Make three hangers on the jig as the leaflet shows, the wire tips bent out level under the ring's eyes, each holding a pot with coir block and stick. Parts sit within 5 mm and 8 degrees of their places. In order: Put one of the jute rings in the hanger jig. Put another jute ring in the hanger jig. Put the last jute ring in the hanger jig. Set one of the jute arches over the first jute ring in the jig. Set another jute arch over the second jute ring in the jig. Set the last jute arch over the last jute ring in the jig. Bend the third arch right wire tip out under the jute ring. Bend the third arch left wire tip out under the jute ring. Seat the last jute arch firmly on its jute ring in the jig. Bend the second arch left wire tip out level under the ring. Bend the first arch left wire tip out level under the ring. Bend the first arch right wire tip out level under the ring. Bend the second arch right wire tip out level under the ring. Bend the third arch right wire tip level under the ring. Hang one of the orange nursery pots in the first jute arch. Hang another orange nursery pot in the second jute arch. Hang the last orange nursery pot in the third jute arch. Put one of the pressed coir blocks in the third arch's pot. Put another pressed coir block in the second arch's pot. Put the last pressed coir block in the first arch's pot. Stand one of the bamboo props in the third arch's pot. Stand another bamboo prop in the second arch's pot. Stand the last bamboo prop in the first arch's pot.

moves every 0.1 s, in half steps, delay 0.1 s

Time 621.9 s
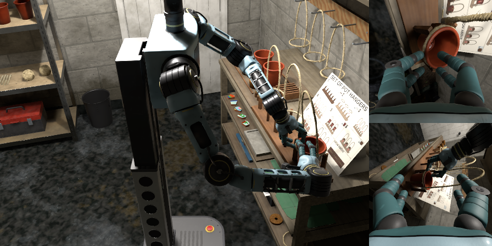C535 R584725504502538592519409537100t519442631i519558631m481558631r481442631e507691459 L593746555549587506587451507024t519520631i519480631m481480631r481520631e542678622

L433456488
L444464491
L462476495
hold
hold
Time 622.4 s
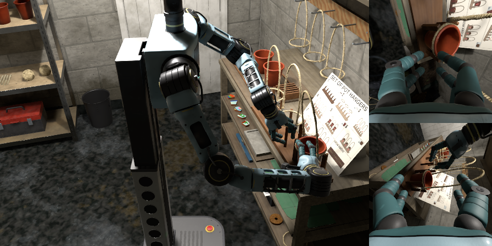C535 R584725504502538592519409537100t519442631i519558631m481558631r481442631e507691459 L583739553549587506587451507024t519520631i519480631m481480631r481520631e542678624

hold
hold
hold
B499504500
B497511500
B495520499
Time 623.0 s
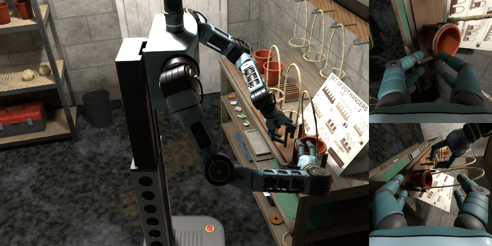C535 R584726505502538593519409537100t519442631i519558631m481558631r481442631e507691460 L582738554549587506587451507024t519520631i519480631m481480631r481520631e542678625

B493528499
B492535500
B490541500
B489548499
B487553499
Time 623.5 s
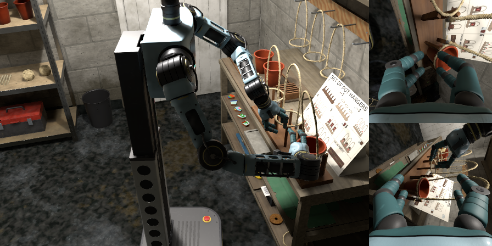C535 R579726526502538592519409537100t519442631i519558631m481558631r481442631e503691482 L578738575549587506587451507024t519520631i519480631m481480631r481520631e538677647

B486558499
B485561499
B484564499
B484567499
B484568499
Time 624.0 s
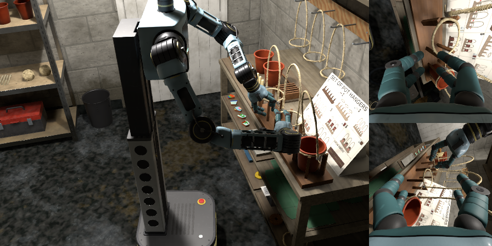C535 R573725557502538592519409537100t519442631i519558631m481558631r481442631e497691509 L572738606549587506587451506024t519520631i519480631m481480631r481520631e533677674

B484568499
B484566499
B484565498
B485562498
B486558499
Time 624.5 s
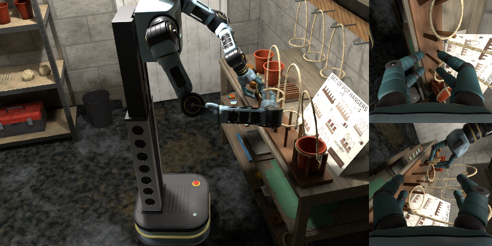C535 R566725594503538592520409537100t519442631i519558631m481558631r481442631e490691546 L565738643549587505587451506024t519520631i519480631m481480631r481520631e526677711

B487553500
B488548499
B490543499
B491536499
B493528500
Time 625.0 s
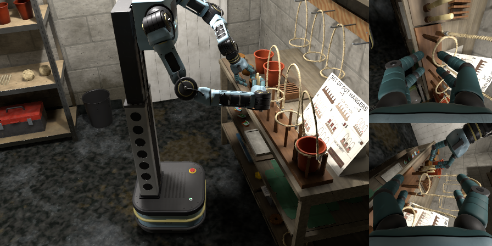C535 R561725623503538592520409537100t519442631i519558631m481558631r481442631e484691579 L560738672549587505587451506024t519520631i519480631m481480631r481520631e521677743

B495520500
B497513500
hold
hold
hold
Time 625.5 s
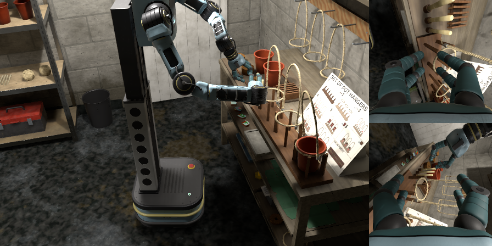C535 R560725629503538592520409537100t519442631i519558631m481558631r481442631e483691585 L559738678549587505587451506024t519520631i519480631m481480631r481520631e520677749

hold
hold
hold
hold
hold
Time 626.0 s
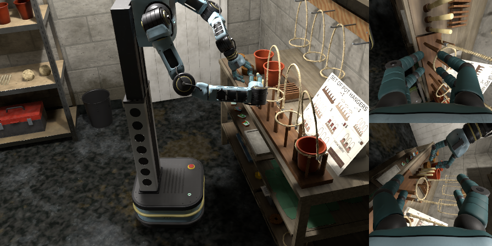C535 R560725629503538592520409537100t519442631i519558631m481558631r481442631e482691585 L559738678549587505587451506024t519520631i519480631m481480631r481520631e520677749

hold
L494498525500498500500t500503500i500497500m500497500r500503500
L488496551500496500500
L481494583500494500500
L477492606500492500500
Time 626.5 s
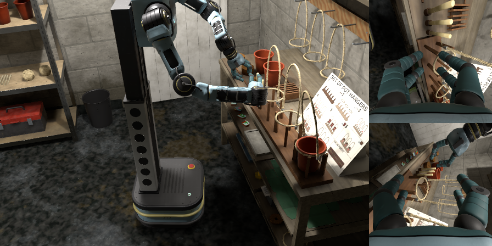C535 R560726628503538592520409537100t519442631i519558631m481558631r481442631e482691585 L558738682549587506587451506029t519523631i519478631m481478631r481522631e519677752

L474492625500492500500
L471492633500490500500
L470492638500490500500
L474492641498488501500
L479492642499488503500
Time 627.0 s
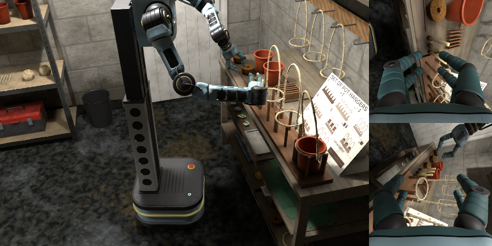C535 R560725629503538592520409537100t519442631i519558631m481558631r481442631e483691585 L552736710549587508586451513030t519523631i519477631m481477631r481523631e509671779

L489494643501488502500
L504498641501486502500
L519500639500486500500
L539502633500484500500
L553506629500484500500
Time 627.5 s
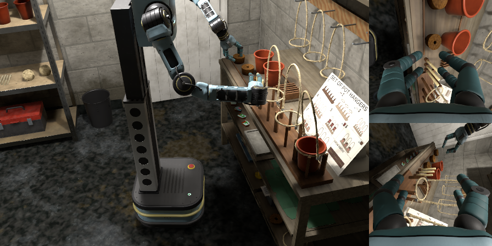C535 R560725629503538592520409537100t519442631i519558631m481558631r481442631e483691585 L554736739547588512585452521030t519523631i519477631m481477631r481523631e496660795

L569510622500484500500
L581510615500484500500
L591512607500482500500
L595514602500482500500
L597514598500482500500
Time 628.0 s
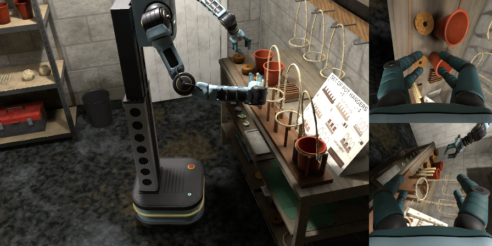C535 R560725629503538592520409537100t519442631i519558631m481558631r481442631e483691585 L569739761544588517583453530030t519523631i519477631m481477631r481523631e494656798

L593518591500484500500
L575538572500488500500
L549558548499490498500e538528466
L522566522
L505560504
